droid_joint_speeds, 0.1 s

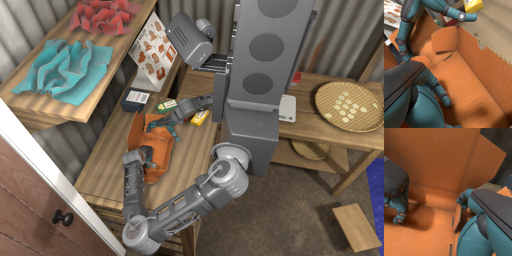R joints -12 33 -29 137 3 -70 59, 377 -109 63, 6 35 -93, 99 -12 1, 96, tips 15 -35 107, 20 130 107, 4 130 109, -12 130 105. L joints 62 39 -92 105 79 -43 -26, 416 16 27, 0 0 -100, -5 100 0, 22, tips 17 -19 124, 16 -69 124, 6 -44 73, -10 -41 65. Torso joints 746. Base. Camera 65 652 1216, 12 -59 -80, -98 -19 -2

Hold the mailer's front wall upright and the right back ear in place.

[-0.20, 0.02, -0.08, -0.06, -0.49, 0.40, 0.05, 0.00, 0.000, 0.000, 0.000, 0.000, 0.000, 0.000, 0.000, 0.000, 0.000, 0.000, 0.000, 0.000, 0.00, 0.00, 0.00, 0.00, 0.00, 0.00, 0.00, 0.77, 0.000, 0.000, 0.000, 0.000, 0.000, 0.000, 0.000, 0.000, 0.000, 0.000, 0.000, 0.000, 0.000, 0.000, 0.000, 0.00]
